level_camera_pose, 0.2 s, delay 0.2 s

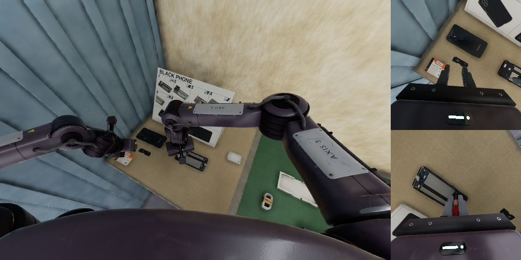R -62 608 286, 0 100 0, -96 0 -29, 10. L -286 544 304, 0 89 45, 100 0 0, 30. Base. Head 5 54. Camera 1515, 0 81 59, 100 0 0
R484652322500600500404500471010 L428636326500589545600500500030 B500500500 E500500

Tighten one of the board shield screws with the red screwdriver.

R484651322500600500423500436000 E501500
